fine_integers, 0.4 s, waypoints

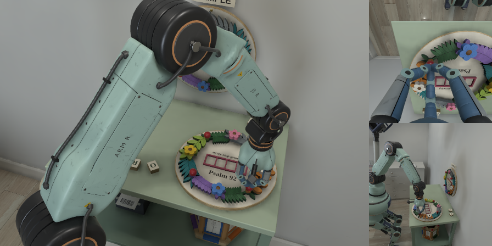R 354 -296 62, 0 -1 -100, 50 86 0, 0, tips 0 -6 147, 6 4 148, -8 4 147. Base. Camera -280 -272 812, 72 19 -67, 29 -96 4
35371,-29577,6248,8154,30296,-97,0,0,-610,14722,599,447,14801,-751,449,14711,0,0,0

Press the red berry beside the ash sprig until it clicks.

35409,-29593,4740,8153,30296,-100,0,0,190,14322,-500,-254,14201,49,-51,14211,-14,4,-1
